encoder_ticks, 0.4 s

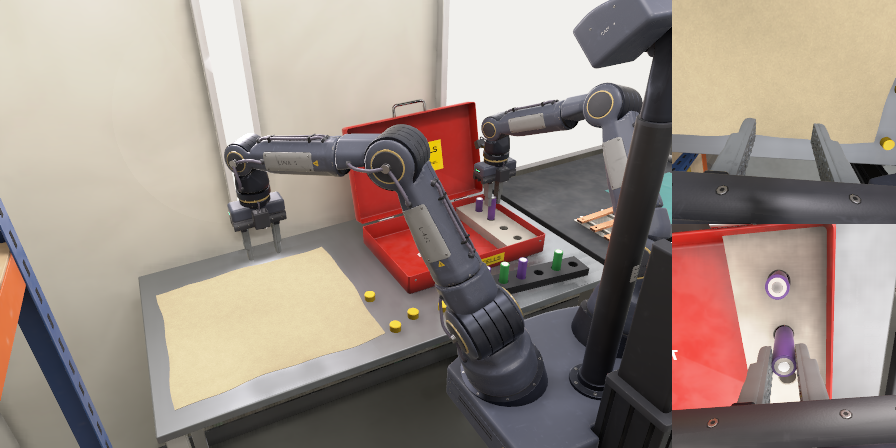R joints -8 40 -2 75 -20 69 15, 559 -187 100, 0 0 -100, 0 -100 0, 20. L joints -2 23 -49 66 3 85 -43, 422 514 225, 0 0 -100, -1 -100 0, 50. Torso joints 453. Base. Camera -533 676 826, 82 -28 -50, -37 -93 -8
1958,2505,2030,2898,1816,2832,2213,20,2024,2307,1487,2799,2079,3012,1555,50,453,0,0,2048

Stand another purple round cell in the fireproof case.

1968,2529,2025,2922,1812,2783,2217,36,2024,2307,1487,2799,2079,3012,1555,51,453,0,0,2048
